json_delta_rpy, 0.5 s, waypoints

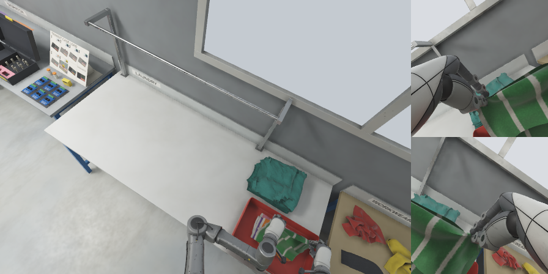R 639 -129 292, 49 9 -87, 87 -1 49, 0, tips 17 42 134, 26 54 136, 2 53 134, -11 50 131. L 644 57 290, 49 -11 -86, -87 1 -49, 0, tips 17 -42 135, 26 -55 136, 2 -54 135, -11 -49 131. Base. Camera 189 380 1461, 51 18 -84, 49 -86 11

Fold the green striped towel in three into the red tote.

{"right": {"position": {"x": 43.8, "y": -1.4, "z": -27.6}, "rotation": {"roll": 0.4, "pitch": 3.9, "yaw": -0.3}, "thumb": {"thumb_x": 6.0, "thumb_y": 42.0, "thumb_z": -24.0}, "index": {"index_x": -7.9, "index_y": -24.9, "index_z": -13.3}, "middle": {"middle_x": 3.3, "middle_y": -11.0, "middle_z": -6.6}, "ring": {"ring_x": 0.2, "ring_y": 1.4, "ring_z": 0.5}}, "left": {"position": {"x": 43.6, "y": -0.5, "z": -26.3}, "rotation": {"roll": 0.0, "pitch": 4.1, "yaw": -0.5}, "thumb": {"thumb_x": 5.8, "thumb_y": -43.9, "thumb_z": -24.7}, "index": {"index_x": -8.3, "index_y": 26.5, "index_z": -14.2}, "middle": {"middle_x": 3.5, "middle_y": 12.4, "middle_z": -7.4}, "ring": {"ring_x": 0.2, "ring_y": -1.6, "ring_z": 0.6}}}
